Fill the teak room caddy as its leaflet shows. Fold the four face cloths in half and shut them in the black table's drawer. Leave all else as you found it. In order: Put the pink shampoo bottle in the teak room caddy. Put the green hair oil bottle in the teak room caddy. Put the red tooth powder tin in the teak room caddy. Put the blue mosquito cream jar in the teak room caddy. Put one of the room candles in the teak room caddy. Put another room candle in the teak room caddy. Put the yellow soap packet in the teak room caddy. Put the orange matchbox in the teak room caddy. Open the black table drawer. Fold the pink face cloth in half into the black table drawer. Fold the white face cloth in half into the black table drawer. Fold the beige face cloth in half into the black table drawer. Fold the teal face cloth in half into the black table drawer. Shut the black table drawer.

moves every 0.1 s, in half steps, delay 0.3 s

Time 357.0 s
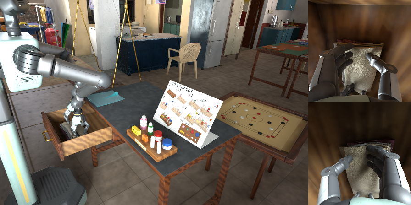C526 R377715555500600499421500439034t500473644i523525647m500525647r477525646e431602523 L348714591476595481576531558034t500527645i523475647m500475647r477475647e330600652

R500444500t500493501i500507501m500507501r500506501 L499446498503500497500t500507499m500496500
R499432502 L499432498506500492500t500503500
R500426506i500504500m500504500r500504500 L498428501509500487500
R500424508500500500500r500502500 L499426504513500486500t500499500
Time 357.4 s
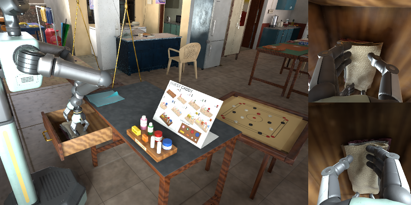C526 R377708555500600500421500439036t500472644i523527647m500527647r477526646e432598523 L348707592477596482576529558044t500532645i523471647m500470647r477471647e329596654

R501426512e509446512 L502426506513500486500e503446512
R502428516 L504428507512500484500
R503430518 L505432511511500487500
R502430522e501434518 L506432515508502492500
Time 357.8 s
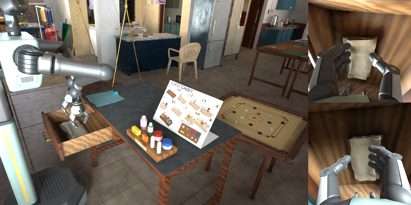C526 R377694557500600500421500439044t500468645i523530647m500530647r477530646e434591524 L349693593486598489578518560045t500533645i523470647m500470647r477470647e328589657

R503432526e496422524 L507432521505502495500
R506432530e494430518 L510434524505500495500
R504438532502502499500e496446507 L511442526505500495500
R504446532e494446508 L513448526505500495500e484444508
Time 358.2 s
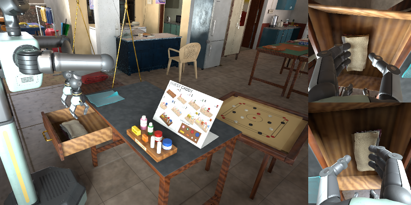C526 R378678561500600500421500439044t500468645i523530647m500530647r477530647e435578527 L350678596494600496580507560045t500533645i523470647m500470647r477470647e328577659

R505458526500500500500e488444511 L510458522503500495500e486442504
R505468519e490456509 L508468514503500497500e490456503
R503484510 L504484507e496478501
Le500494500
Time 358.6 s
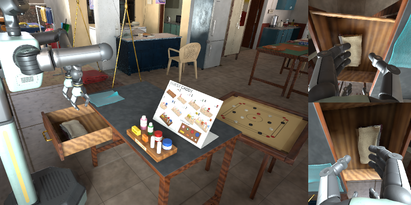C526 R380665569500600500421500439044t500468645i523530647m500530647r477530647e433560531 L353665603499600499580501560045t500533645i523470647m500470647r477470647e323562661

hold
hold
R509498518 L511498518
R521498540500498500500 L523498540500502500500
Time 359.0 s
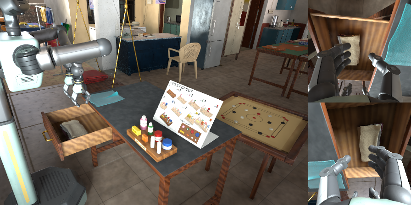C526 R380663570500600500421500439044t500468645i523530647m500530647r477530647e433558531 L354663604500600500580500561045t500533645i523470647m500470647r477470647e323559661

R530500558 L534500557
R535502571500498500500 L540502568500502500500
R538504573501498502500 L543504569500502500500
R539504568501498502500 L540506568500502500500
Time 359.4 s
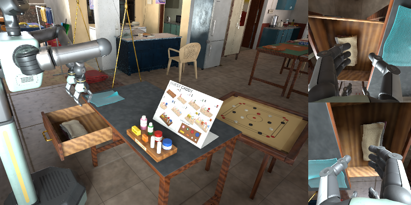C526 R384663578500600500421500438044t500468645i523530647m500530647r477530647e432558533 L359663611499600500580501560045t500533645i523470647m500470647r477470647e319559663

R538506565500496500500 L539506562500504500500e496498501
R537508563 L541506562
R537508563500498500500e478506533 L540508560500502500500
R536510559e476506533 L537512556500502500500
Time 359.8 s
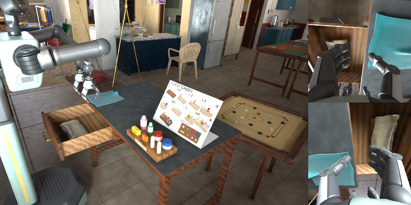C526 R392664592499600499422499437044t500468645i523530647m500530647r477530647e430559537 L367664625499600499581501559045t500533645i523470647m500470647r477470647e315560664

R536510559500498500500e472510536 L537512554500504500500
R535512557e470512537 L537512554
R534514553502496499500 L536514551502502499500
R533516554 L535518549502502499500
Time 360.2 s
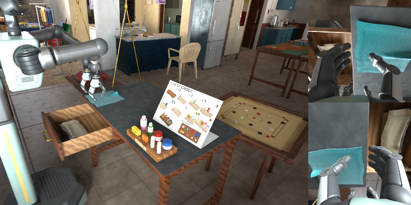C526 R400667606499600499423498436044t500468645i523530647m500530647r477530647e424560544 L376667638499600498582502557045t500533645i523470647m500470647r477470647e316560664

R532522552 L535522547500502500500
R531528548501500502500 L534530545
R529536540 L532538537
R528542534 L528540530
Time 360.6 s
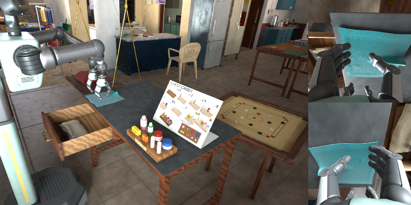C526 R408672620499600499425498434044t500468645i523530647m500530647r477530647e415565554 L385672651498600498583503555045t500533645i523470647m500470647r477470647e322563662

R521536524 L522534521
R512524515e461544518 L516524512
R507512504501500498500e476532512 L507512504
hold
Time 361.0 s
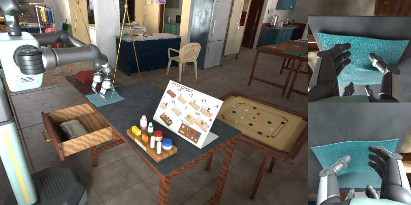C526 R414680628497600498425497434044t500468645i523530647m500530647r477530647e408573561 L391679658498600498584503555045t500533645i523470647m500470647r477470647e327568660

hold
hold
hold
R499498496
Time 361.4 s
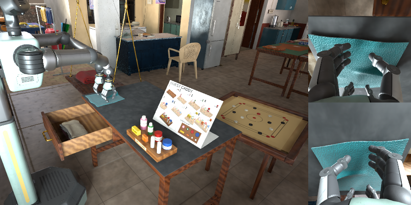C526 R415682630498600498425498434044t500468645i523530647m500530647r477530647e403578563 L392682660498600498584502555045t500533645i523470647m500470647r477470647e330570658

R499500496 L499500498
R497504495 L499504496
R497504495 L497506497
R498504494 L498504499
R498502494 L499502498
R497502495 L499502496
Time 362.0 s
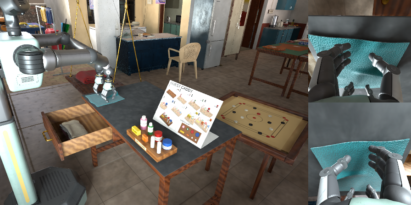C526 R415683630498600499425498434044t500468645i523530647m500530647r477530647e403579563 L392683660498600498583502555045t500533645i523470647m500470647r477470647e330571658

R499502496 L499502496
R499502496 L499502496
hold
hold
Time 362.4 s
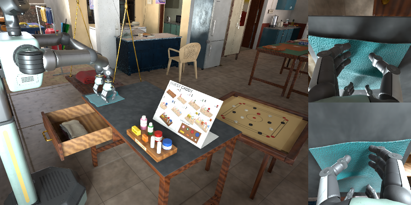C526 R415684630498600499425498434044t500468645i523530647m500530647r477530647e403579563 L392684660498600498583502555045t500533645i523470647m500470647r477470647e330572658

Lm500499500
R499502496 L499502496i500499500
Rt500499500 Lr500499500
Lt500499501
R498502494
R500502492500502500500 L497502497500498500500
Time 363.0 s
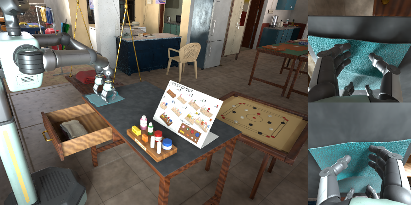C526 R415684630498600499425498434044t500468645i523531647m500531647r477530647e403580563 L392684660498600498583502555045t500533645i523470647m500470647r477470647e330572658

R499500490500504500500r500501500 L493502498500496500500
R501502487500506500500 L491502498501496502500t500499500
R501502487500506500500 L490502501501494502500
R500502485500504500500 L490502501501494502500
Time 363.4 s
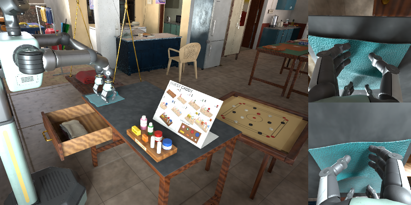C526 R415684630498600499424498435044t500468645i523530646m500530646r477530646e403579563 L392684660499600498583502556045t500532645i523470646m500470647r477469646e329572658

R500502485500504500500 L488502501500494500500
R500502485500506500500i500502501m500502501 L488502501500494500500t500499499
R500502485 L488502501501494502500
R501502487498504501500
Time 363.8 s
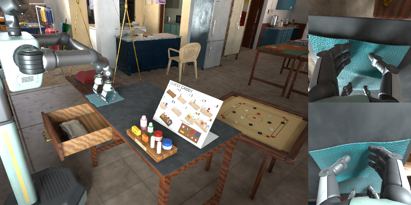C526 R415684629498600499422498437044t500467645i523529646m500529646r477530646e405579562 L392684660499600499581502559045t500532646i523470646m500470647r477470646e329572658

Ri500503500 L493502498i500498501m500499500
R500502492m500503500
Rt500501500
R500500492i500503501r500501501 L495500497
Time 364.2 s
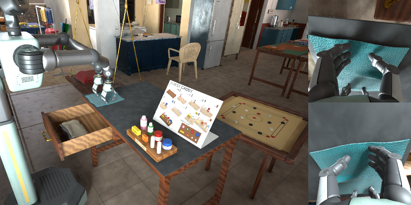C526 R415684628498600499420498440044t500467645i523529647m500529647r477530646e407579561 L390684660499600499579502561044t500532645i523470646m500470647r477470646e328572659

R500486494i500503501m500503501 L496488499
R503474495501500498500 L498474501502500499500m500498500
R508472500506500492500i500501500m500501500 L507468502506500492500m500499500
R514474505511500485500i500499499m500499499r500499499 L514474505511500485500i500500499m500501500
R518480514513498480500 L521480511514500482500i500501499m500501500
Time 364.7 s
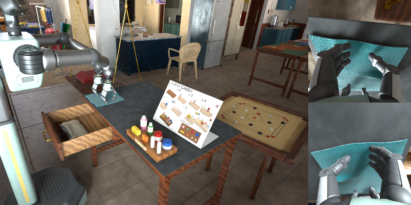C526 R415683627498600499420498440046t500468645i523532647m500532647r477531647e407578561 L390683661498600499579502561045t500532645i523469647m500469647r477469647e327571659

R524482521515498479500i500499500m500499500 L527484516516500481500t500500501
R531486525516500481500 L536486520516500481500
R536488526514500482500 L539488521516500481500
R536492528513500480500 L541490522515500479500
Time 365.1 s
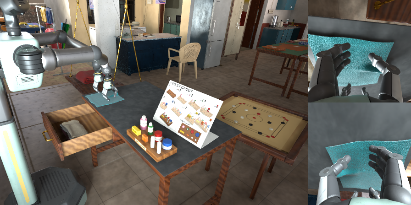C526 R420677631511599509421514440045t500468645i523531646m500531646r477530646e412573557 L395677664511599508578486561045t500532645i523469646m500469647r477469647e322568662

R535494530515500479500 L541494522515500479500
R535498530515498479500e495524505 L539498523514500482500t500500499
R534502528514498482500e495530503 L539502521512500484500
R531512525511500487500e487536507 L536510520511500487500
